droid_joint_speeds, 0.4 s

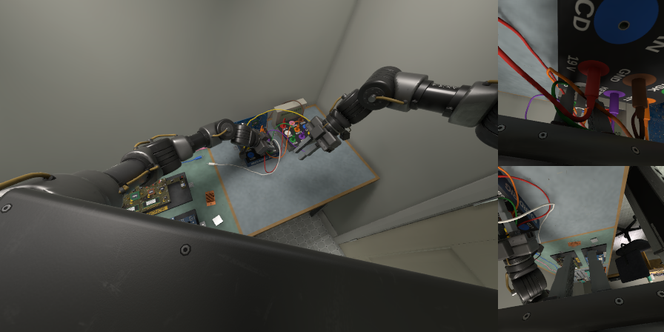R joints 88 26 -108 86 -51 34 -148, 493 -89 235, -36 53 -77, -82 -57 0, 21. L joints 44 14 -62 63 -35 -19 45, 635 18 60, 41 -56 -72, 81 59 0, 18. Torso joints 880. Base. Head 12 60. Camera 114 14 759, 49 10 -87, 20 -98 0

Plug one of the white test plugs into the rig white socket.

[0.00, 0.00, 0.00, 0.01, 0.00, -0.01, 0.01, 0.81, 0.04, -0.08, 0.00, -0.12, 0.01, 0.03, -0.03, 0.84, 0.000, 0.000, 0.000, 0.000, 0.00, 0.00]
